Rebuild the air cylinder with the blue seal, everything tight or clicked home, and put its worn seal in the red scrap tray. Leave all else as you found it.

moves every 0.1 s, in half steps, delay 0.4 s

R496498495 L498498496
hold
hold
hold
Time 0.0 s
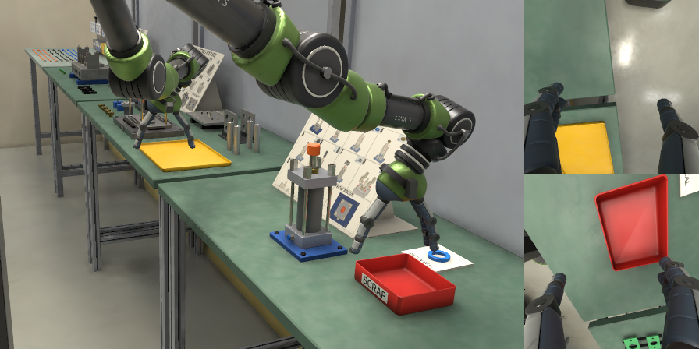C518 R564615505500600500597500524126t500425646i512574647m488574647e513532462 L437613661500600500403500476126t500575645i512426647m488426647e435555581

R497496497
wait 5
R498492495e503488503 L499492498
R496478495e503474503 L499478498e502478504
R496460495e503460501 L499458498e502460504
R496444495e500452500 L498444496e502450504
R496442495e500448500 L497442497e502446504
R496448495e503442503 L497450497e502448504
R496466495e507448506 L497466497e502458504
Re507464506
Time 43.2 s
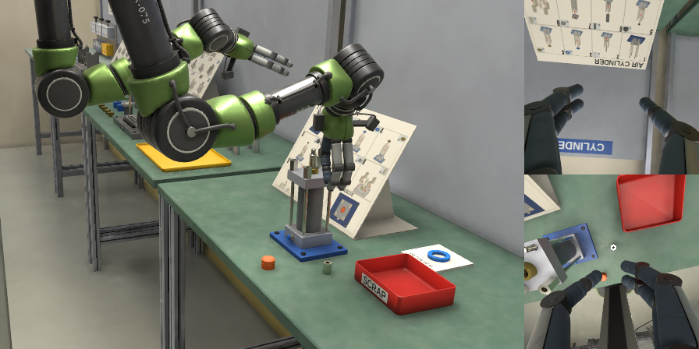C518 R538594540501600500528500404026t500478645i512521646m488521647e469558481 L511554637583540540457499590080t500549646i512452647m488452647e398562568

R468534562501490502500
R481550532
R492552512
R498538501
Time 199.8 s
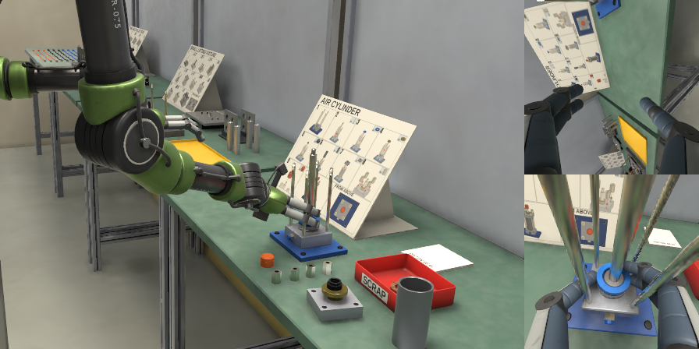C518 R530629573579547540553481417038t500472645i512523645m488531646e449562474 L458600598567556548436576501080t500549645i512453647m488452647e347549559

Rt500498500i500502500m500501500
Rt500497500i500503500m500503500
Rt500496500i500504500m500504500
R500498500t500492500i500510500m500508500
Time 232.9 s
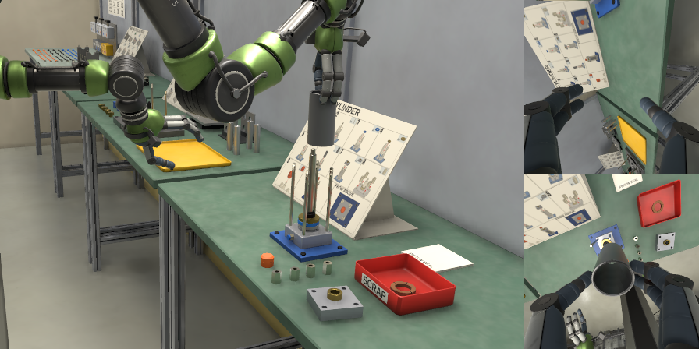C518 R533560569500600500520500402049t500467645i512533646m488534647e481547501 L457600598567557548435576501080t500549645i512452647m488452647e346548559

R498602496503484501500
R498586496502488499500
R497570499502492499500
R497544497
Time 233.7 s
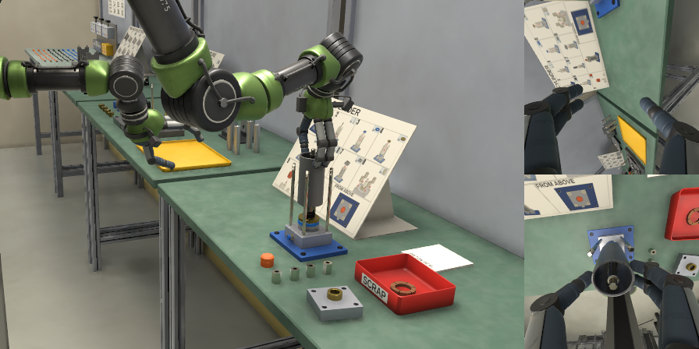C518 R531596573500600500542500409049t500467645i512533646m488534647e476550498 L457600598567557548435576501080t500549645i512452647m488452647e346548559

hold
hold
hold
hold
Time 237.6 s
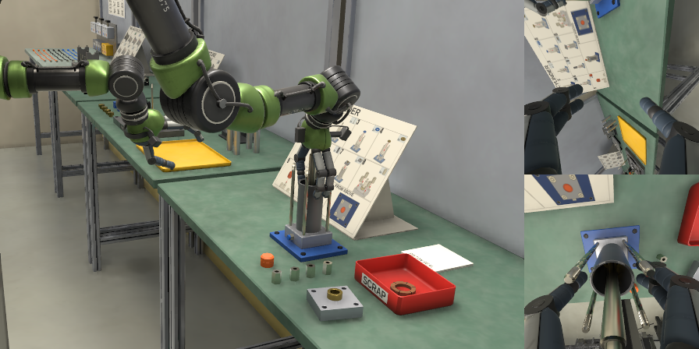C518 R532611573500600500543500410076t500452645i512545647m488546647e476550498 L457600598567557548435576501080t500549645i512452647m488452647e346548559

R499486498i500501500
R497460499
R497426497
R496396495
R498380486
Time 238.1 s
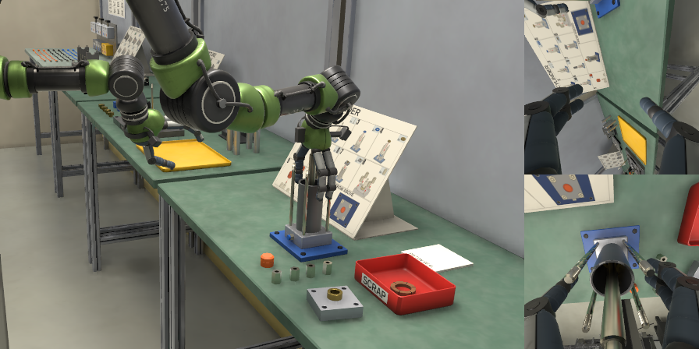C518 R532611573500600500543500410095t500443645i512555647m488555647e476550498 L457600598567557548435576501080t500549645i512452647m488452647e346548559

R499378472500502500500
R498406442500504500500
R498452407500508500500
R499492378498510501500
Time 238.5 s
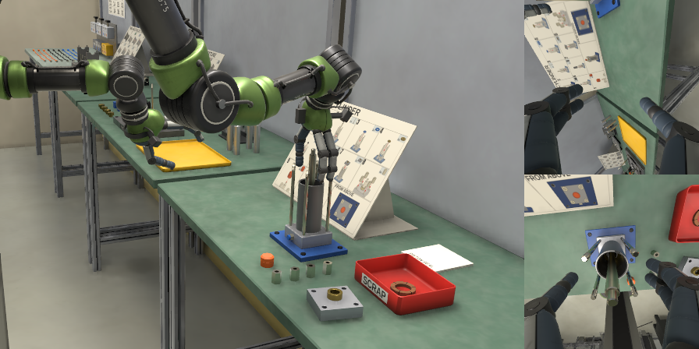C518 R531598572500600500543500410096t500443645i512556647m488555647e476551497 L457600598567556548436576501080t500549645i512452647m488452647e346548559

R500516365498512501500
R501522362498512501500
R501524362500512500500
R502526364500510500500
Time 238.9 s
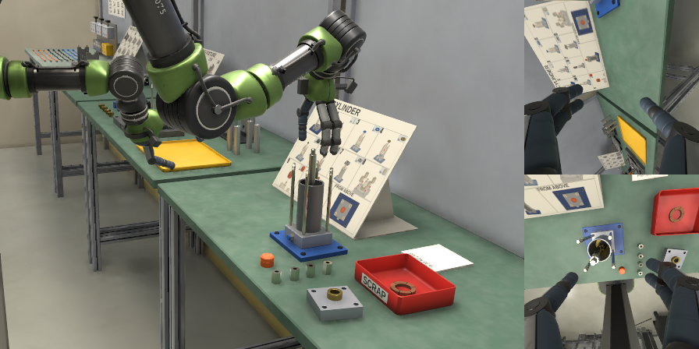C518 R531583562501600501540500409096t500443645i512556647m488555647e475552494 L457600598567557548436576501080t500549645i512452647m488452647e346548559

R502532366498510501500
R504546374498510501500
R508564383498510501500
R512584397498510501500
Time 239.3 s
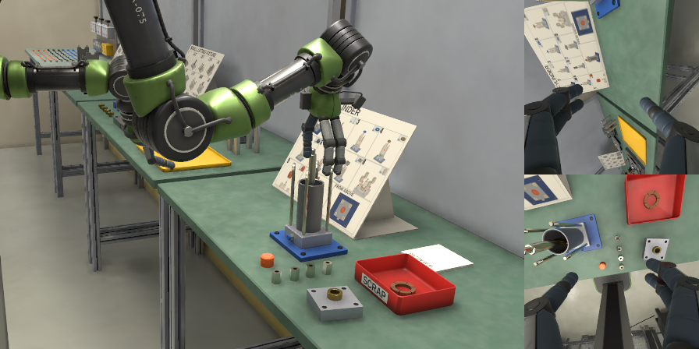C518 R531587538501600501534501406096t500443645i512556647m488555647e467558481 L457600598567556548436576501080t500549645i512452647m488452647e346548559

R516600412
R520612430499506498500
R519618444499504498500
R519610454499504498500
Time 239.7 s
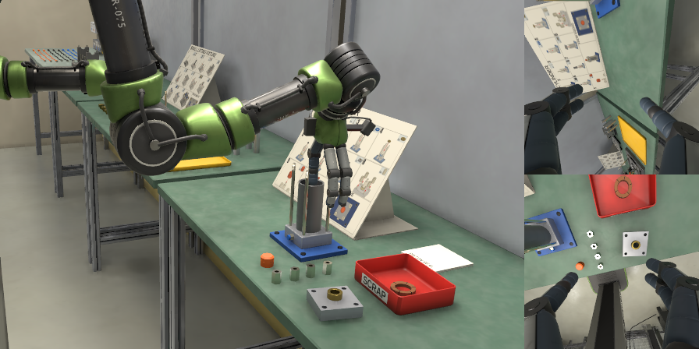C518 R533596516500600501528501404096t500443645i512556647m488555647e459561472 L457600598567557548435576501080t500549645i512452647m488452647e346549559

R516594462
R510564474
R504534485
hold
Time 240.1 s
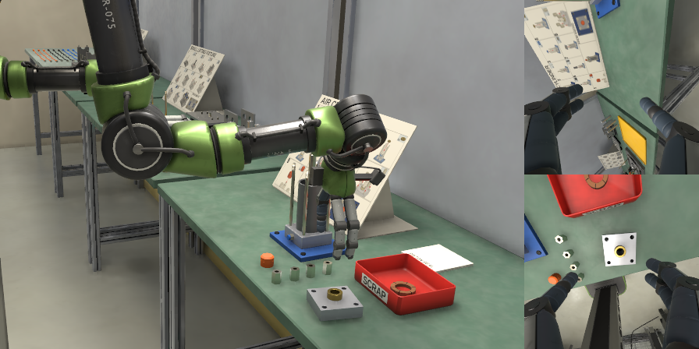C518 R536615504500600501525501403096t500443645i512556647m488555647e456561469 L457600598567557548435576501080t500549645i512452647m488452647e346549559

hold
hold
hold
hold
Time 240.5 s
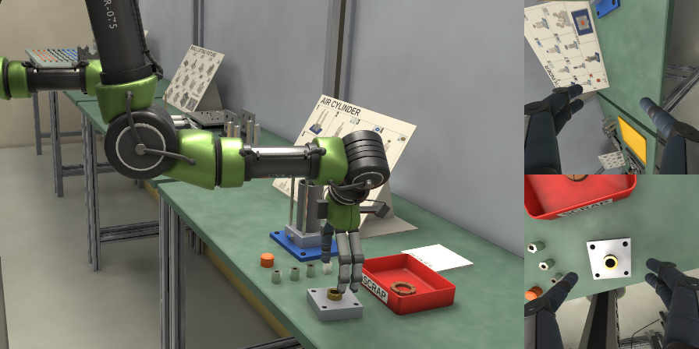C518 R538626500500600500524500403096t500443645i512556647m488555647e458561469 L458600598567557548435576501080t500549645i512452647m488452647e346549559

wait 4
R498500501
hold
hold
hold
R497518499500502500500
R498538501
R498556501
R499558503
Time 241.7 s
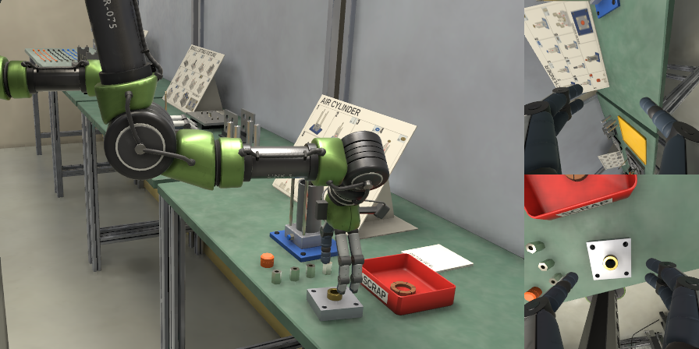C518 R538626500500600500524500403096t500443645i512556647m488555647e458561469 L458600598567557548435576501080t500549645i512452647m488452647e346549559

R499556503500500500500
R499550503
R498534501
hold
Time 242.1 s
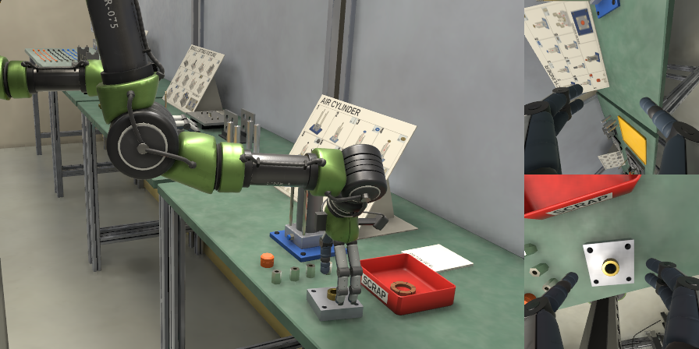C518 R538633500500600500523500403096t500443645i512556647m488555647e458561469 L457600598567556548435576501080t500549645i512452647m488452647e346549559

hold
hold
hold
hold
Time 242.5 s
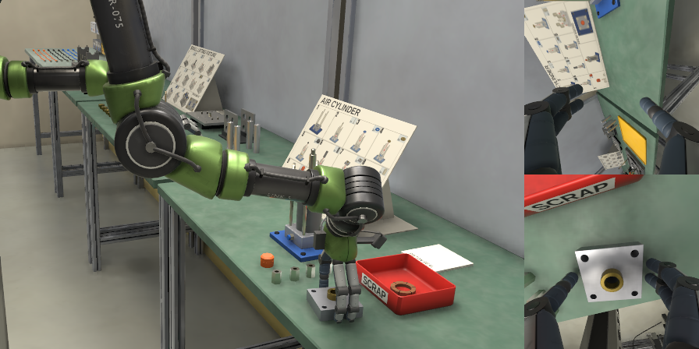C518 R538641501500600500523500403096t500443645i512556647m488555647e461560469 L458600598567557548435576501080t500549645i512452647m488452647e346549559

hold
Rt500509500i500492500m500493500
R497498497t500513500i500488500m500489500
Rt500512500i500488500m500489500
Rt500505500i500495500m500491500
Rt500501500i500499500m500501500
Rt500515499i500489500m500491500
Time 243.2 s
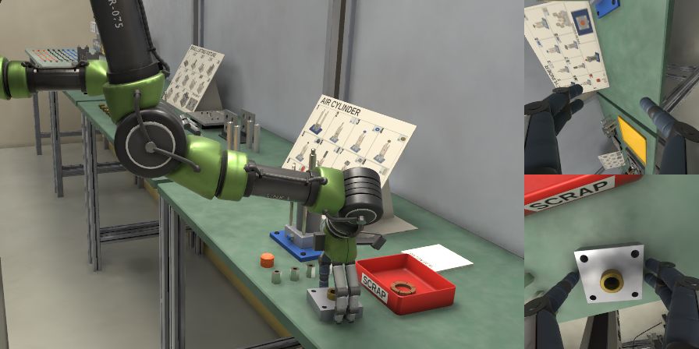C518 R538641501500600500523500403088t500447645i512552647m488552647e461560469 L458600598567557548435576501080t500549645i512452647m488452647e346549559

Rt500530495i500478498m500480498
Rt500539490i500470495m500471495
Rm500471495
Rt500538490i500468494m500469494
hold
R500494500
R500478500
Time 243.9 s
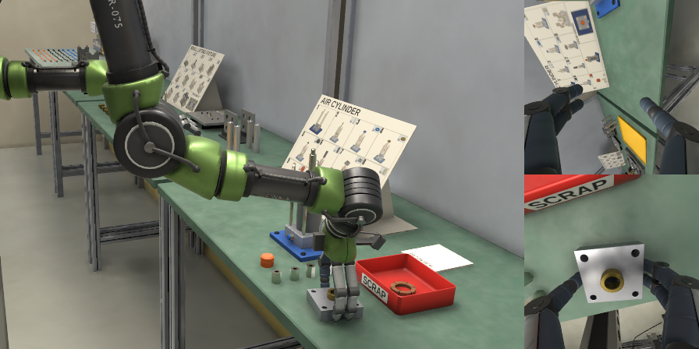C518 R538641501500600500523500403074t500456645i512546647m488546647e461561469 L458600598567557548435576501080t500549645i512452647m488452647e346549559

R498456501
R495434504
R491418510
R487400521500498500500
R484388529
R483380536500496500500
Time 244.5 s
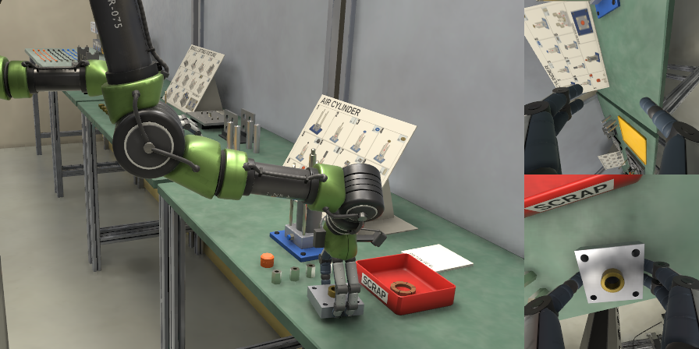C518 R538639501500600500523500403073t500456645i512546647m488546647e460561469 L458600598567557548435576501080t500549645i512452647m488452647e346549559

R482378538
R481378541500496500500
R481382547500496500500
R483390562500494500500
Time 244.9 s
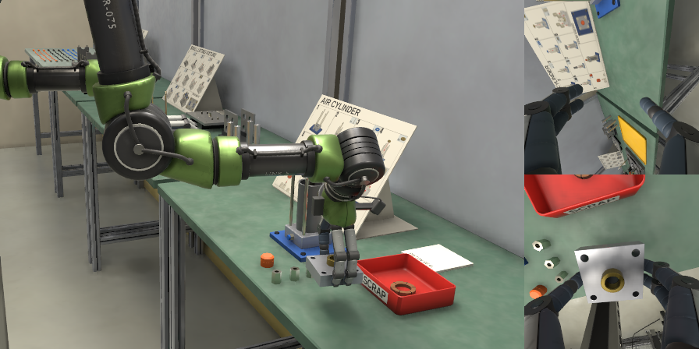C518 R536623504500600500524500403073t500456645i512546647m488546647e456561469 L458600598567556548435576501080t500549645i512452647m488452647e346548559

R486400578501494502500
R489416594501492502500
R490432607501492502500
R492450617500490500500
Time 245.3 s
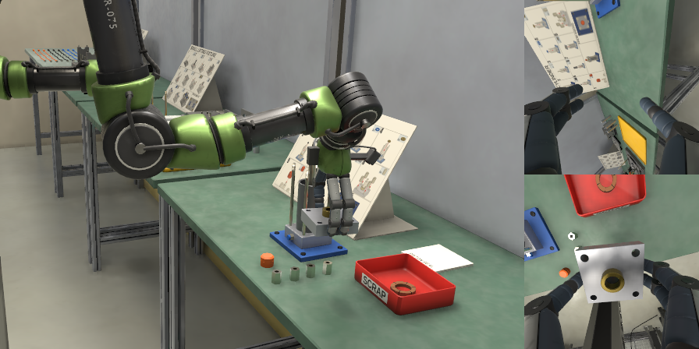C518 R533602511500600500526500403073t500456645i512546647m488546647e456561470 L458600598567556548435576501080t500549645i512452647m488452647e346549559

R494462621500490500500
R495468624502490499500
R495468624502490499500
R495468624502490499500
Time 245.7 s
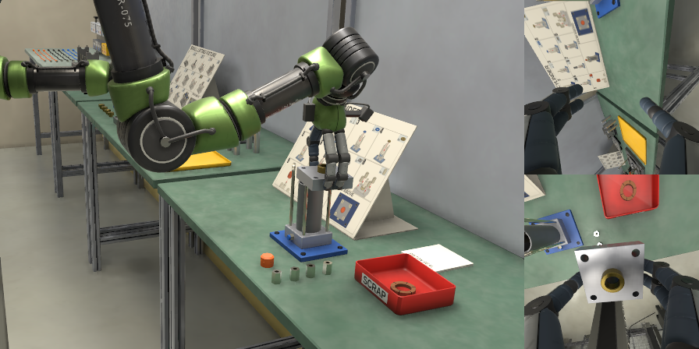C518 R532587526500600500530500405073t500456645i512546647m488546647e463560476 L458600598567556548435576501080t500549645i512452647m488452647e346549559

R496470622502490499500
R495476613502490499500
R497488597502492499500
R496510565
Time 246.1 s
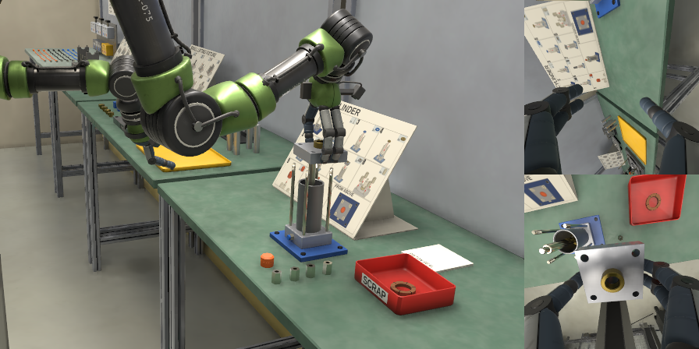C518 R531582548500600499536499407073t500456645i512546647m488546647e471556486 L458600598567557548435576501080t500549645i512452647m488452647e346548559

R497530532
R499530507502498499500
R498516496
hold
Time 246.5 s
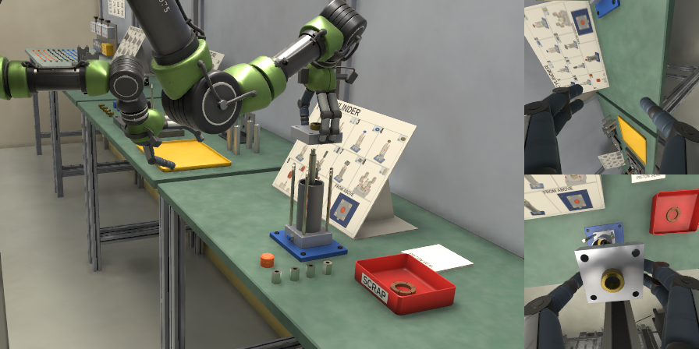C518 R531578568500600499541499409073t500456645i512546647m488546647e477550498 L458600598567557548435576501080t500549645i512452647m488452647e346548559

hold
hold
hold
hold
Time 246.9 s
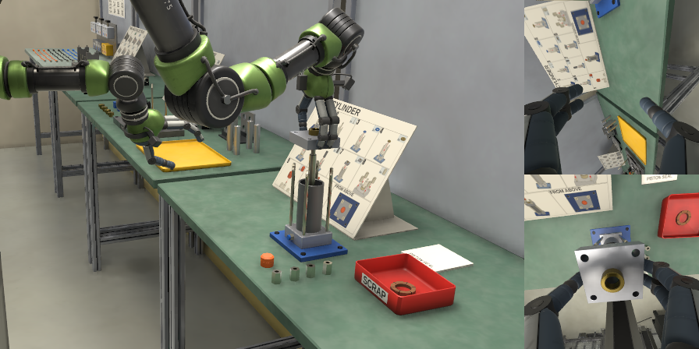C518 R531583573500600500542500409073t500456645i512546647m488546647e478549499 L457600598567557548436576501080t500549645i512452647m488452647e346548559

R497506499
R497516497
R497524497
R498524496
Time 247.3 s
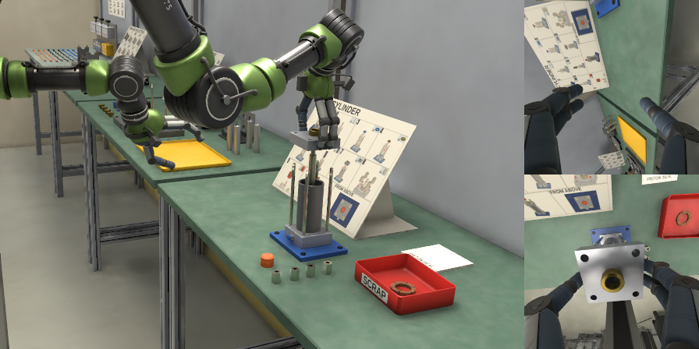C518 R531583572500600500543500409073t500456645i512546647m488546647e478549499 L457600598567557548435576501080t500549645i512452647m488452647e346548559

R499524498
R499524498
R497526499
R497526499
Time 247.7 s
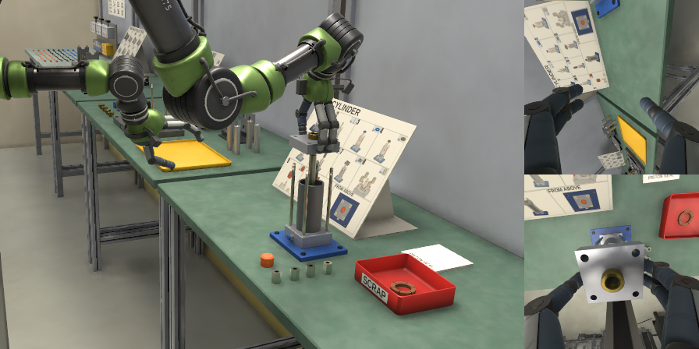C518 R531586572500600500543500410073t500456645i512546647m488546647e477550499 L457600598567557548435576501080t500549645i512452647m488452647e346548559

R497526499
R497524497
hold
hold
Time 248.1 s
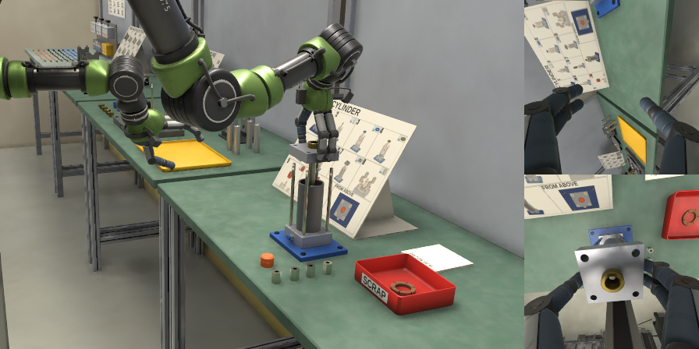C518 R531591573500600500543500410073t500456645i512546647m488546647e476550498 L457600598567557548435576501080t500549645i512452647m488452647e346548559

R499498498
hold
hold
R499512498
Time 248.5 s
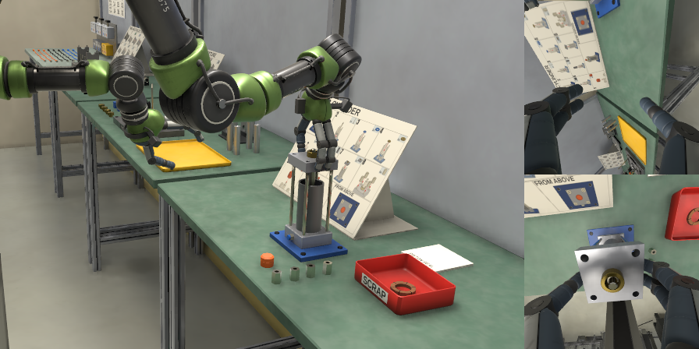C518 R531595573500600500543500409073t500456645i512546647m488546647e476551498 L458600598567557548435576501080t500549645i512452647m488452647e346548559

R499528498
R497538497501500502500
R497536499
R497530497
R499522498
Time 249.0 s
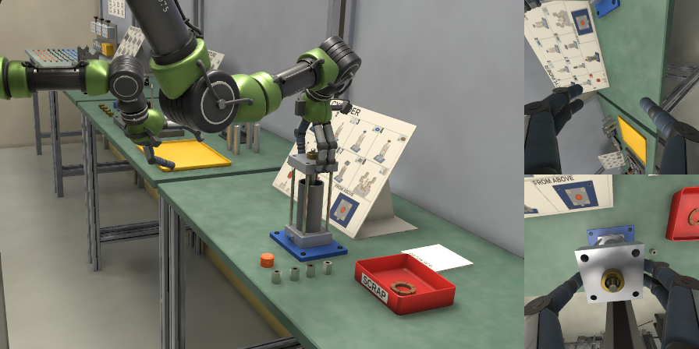C518 R531597573500600500543500409073t500456645i512546647m488546647e476551498 L457600598567557548436576501080t500549645i512452647m488452647e346548559

R498512496
hold
hold
R499504498500500500500
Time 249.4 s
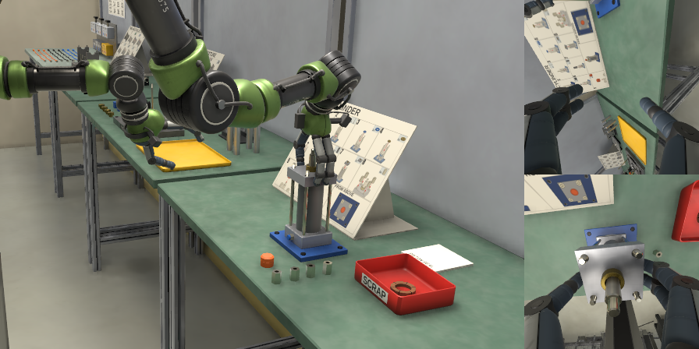C518 R531604573499600500543500410073t500456645i512546647m488546647e476551497 L458600598567557548435576501080t500549645i512452647m488452647e346548559

hold
Rt500529495i500476497m500476497
Rt500510499i500492500m500492500
Rt500499500i500501500m500501500
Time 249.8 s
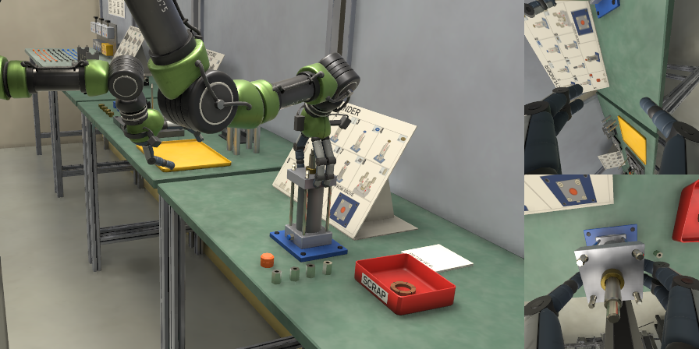C518 R531604573500600500543500409073t500456645i512546647m488546647e476551497 L457600598567556548436576501080t500549645i512452647m488452647e346548559

Rt500498500i500502500m500502500
Rt500497500i500503500m500503500
Rt500497500i500504500m500504500
Rt500492500i500505500m500505500
Rt500494501i500502500m500502500
Rt500497501
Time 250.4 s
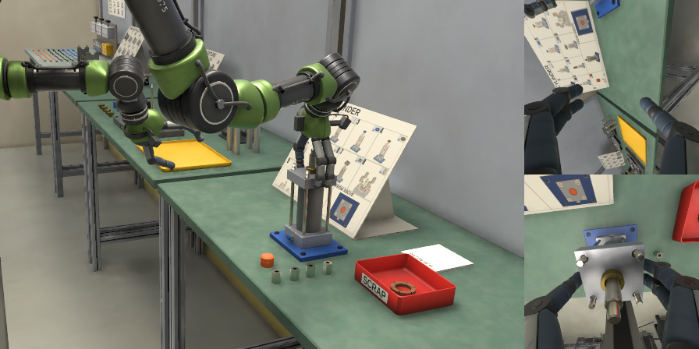C518 R531605573500600500543500410078t500453645i512548646m488548647e476551497 L457600598567557548436576501080t500549645i512452647m488452647e346549559

hold
hold
hold
R499494498
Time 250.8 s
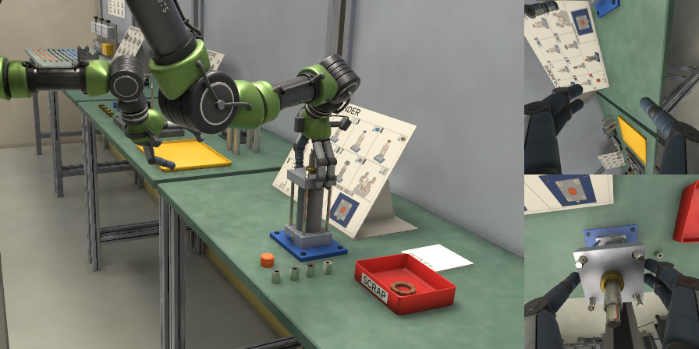C518 R531605573500600500543500409089t500447645i512552647m488552647e476551497 L458600598567557548435576501080t500549645i512452647m488452647e346548559

R497476499
R497452499
R497434499
R499430498
R499448498
hold
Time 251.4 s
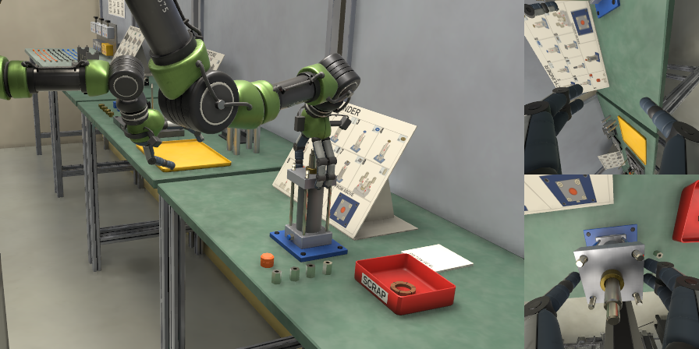C518 R531604572500600500543500410088t500447646i512552646m488552647e476551497 L458600598567557548435576501080t500549645i512452647m488452647e346548559

hold
hold
hold
hold
